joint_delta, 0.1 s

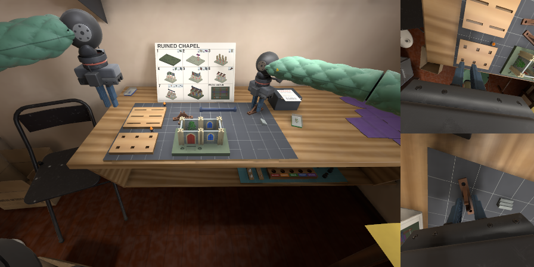R joints 93 30 -93 85 -88 88 -77, 885 -92 35, 0 0 -100, -74 -67 0, 24. L joints 129 78 -113 128 105 -97 62, 554 420 182, 0 0 -100, 22 -98 0, 16. Torso joints 515. Camera 144 22 464, 74 17 -65, 22 -98 0

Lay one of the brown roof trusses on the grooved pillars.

R500500500500500500500479
